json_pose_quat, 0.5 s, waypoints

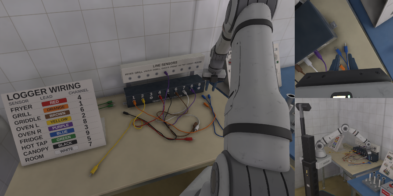R 443 -543 72, 8 -9 -99, -79 -61 -1, 27. Base. Camera 70 199 568, 65 -49 -58, -63 -78 -5
{"arm": {"position": [0.443, -0.543, 0.072], "rotation": [0.024, 0.896, -0.440, 0.057], "gripper": 0.027}, "base": [0.000, 0.000, 0.000]}

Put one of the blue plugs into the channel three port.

{"arm": {"position": [0.438, -0.558, 0.032], "rotation": [0.026, 0.905, -0.420, 0.062]}}
